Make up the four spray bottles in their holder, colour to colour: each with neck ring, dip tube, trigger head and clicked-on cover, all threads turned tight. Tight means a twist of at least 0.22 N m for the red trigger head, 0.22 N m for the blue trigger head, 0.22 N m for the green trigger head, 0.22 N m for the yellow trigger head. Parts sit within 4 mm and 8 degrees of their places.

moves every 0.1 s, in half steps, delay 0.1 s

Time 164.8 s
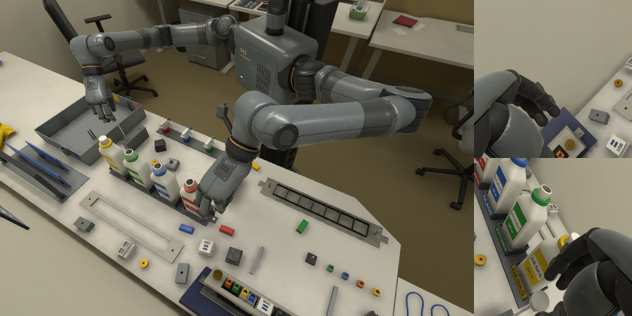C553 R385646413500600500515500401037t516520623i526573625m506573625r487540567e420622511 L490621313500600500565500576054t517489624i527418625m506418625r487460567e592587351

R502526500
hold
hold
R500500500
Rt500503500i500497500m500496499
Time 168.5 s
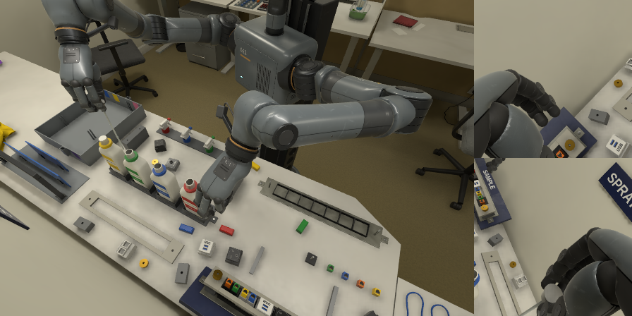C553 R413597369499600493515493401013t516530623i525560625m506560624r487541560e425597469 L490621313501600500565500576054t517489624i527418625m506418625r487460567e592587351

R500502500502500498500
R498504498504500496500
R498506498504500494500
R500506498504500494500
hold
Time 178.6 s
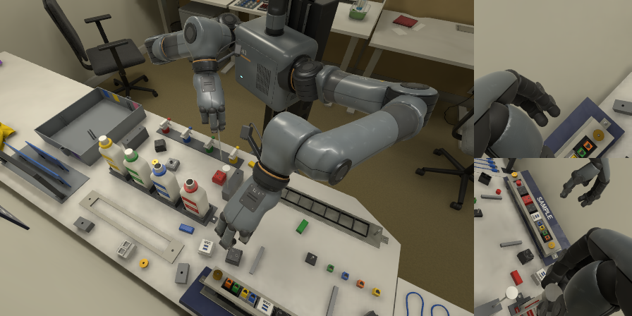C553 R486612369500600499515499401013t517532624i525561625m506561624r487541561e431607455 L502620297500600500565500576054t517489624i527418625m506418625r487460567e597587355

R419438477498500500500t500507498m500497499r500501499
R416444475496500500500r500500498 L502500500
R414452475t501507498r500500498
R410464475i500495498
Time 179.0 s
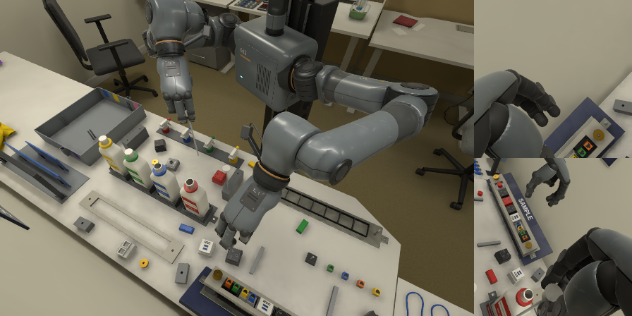C553 R468599363501600497515497401012t516532623i525561625m506560625r487542559e430602457 L503620297500600500564500576054t517489624i527418625m506418625r487460567e597587355

R404478473498500500500r500501499
R404496473
R410510475498502500500
R431516480
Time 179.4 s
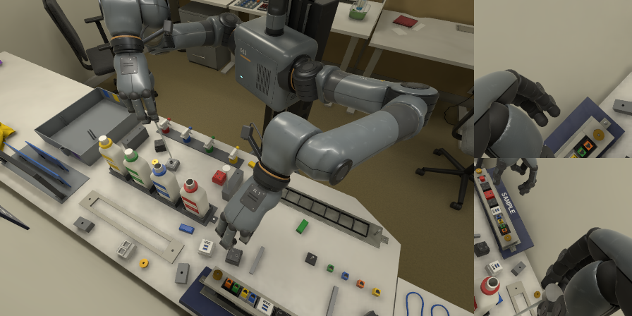C553 R447596357502600496515496401012t516532623i525561625m506560624r487542558e431599456 L503620297500600500564500576054t517489624i527418625m506418625r487460567e597587355

R453514487498500500500
R478508493
hold
hold
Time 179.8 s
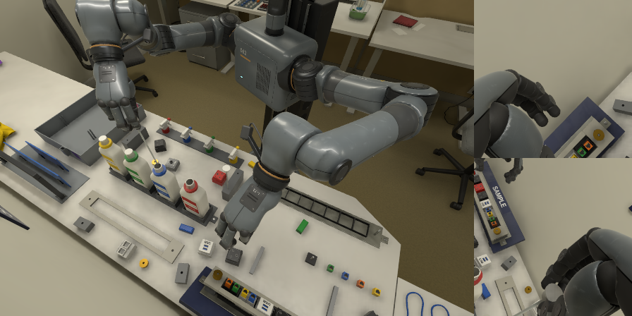C553 R438598354502600495515495401012t516532623i525561625m506560624r487542558e432599456 L503620297500600500564500576054t517489624i527418625m506418625r487460567e597587355

hold
R506506502498500506500e494500508
R510514503496500508500e491506511
R506522502e491514513
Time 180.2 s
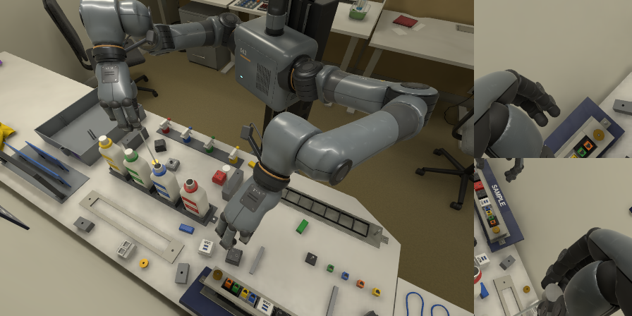C553 R439599355499600494515495401012t516532623i525561625m506560624r487542558e431599456 L503620297500600500564500576054t517489624i527418625m506418625r487460567e597587355

R502532500
R500550500
R500564500
R498580500
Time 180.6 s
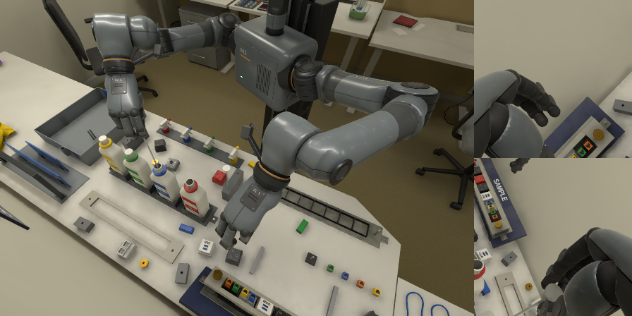C553 R440608355498600494515494401012t516532623i525561625m506560624r487542558e429604459 L503620297500600500565500576054t517489624i527418625m506418625r487460567e597587355

R500590502
R500592502
R500586500
R500568500
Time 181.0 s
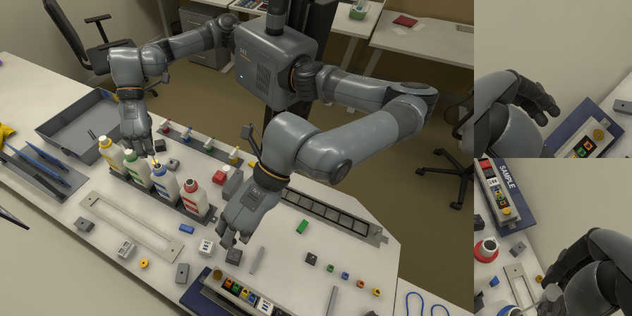C553 R440627355498600494515494401012t516532623i525561625m506560624r487542558e427615462 L503620297500600500565500576054t517489624i527418625m506418625r487460567e597587355

R500546502
R500524502
hold
hold
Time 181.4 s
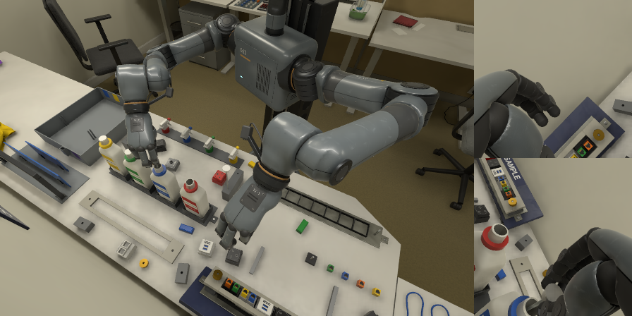C553 R440636355498600494515494401012t516532623i525561625m506560624r487542558e427621465 L503620297500600500564500576054t517489624i527418625m506418625r487460567e597587355

hold
R500512502
R500526504
R498530504
R498526502500500502500
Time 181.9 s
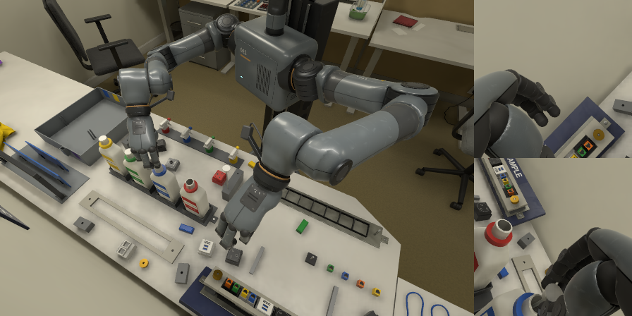C553 R440639355498600494515494401012t516532623i525561625m506560624r487542558e426623465 L503620297500600500564500576054t517489624i527418625m506418625r487460567e597587355

R500518500
R502506500
hold
hold
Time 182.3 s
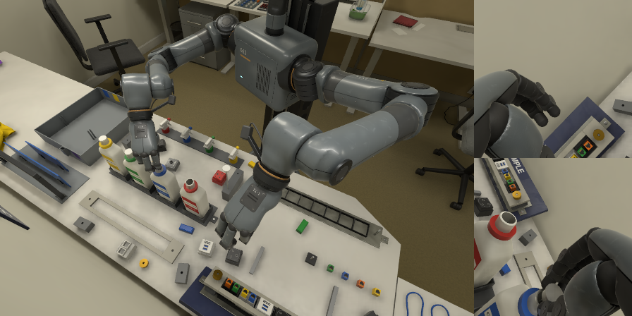C553 R440642355497600494515494401012t516532623i525561625m506560624r487542558e427625466 L503620297500600500564500576054t517489624i527418625m506418625r487460567e597587355

Rt502505499i500496499m500498499 Lt500497500i500502500m500503500
Rt501502500i500499500m500499500 Lt500495500i500505500m500506500
Rt500499500i500501500m500501500
Rt499499500i500501500m500502500 Lt500496500i500505500m500506500
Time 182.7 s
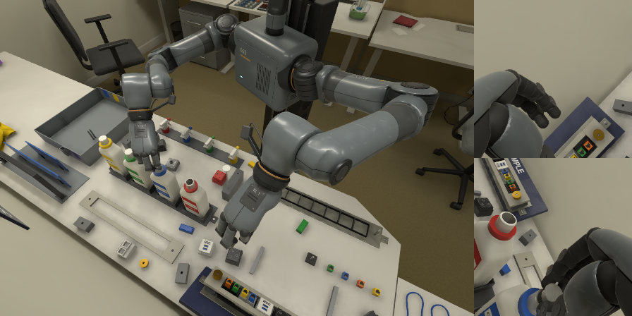C553 R440642355497600494515494401013t517531624i525561625m506560625r487542558e427625466 L503620297500600500564500576048t517486624i526421625m506422625r487460567e597587355

Rt499498500i500502500m500502500 Lt500496500i500505500
Rt500498500i500502500m500503500 Lt500496500
Rt500495500i501506500m500506500r500499501 Li500503499m500502499r500500499
Rt500490500i501511500m500511500r500499505 Li500501500m500500499r500500501
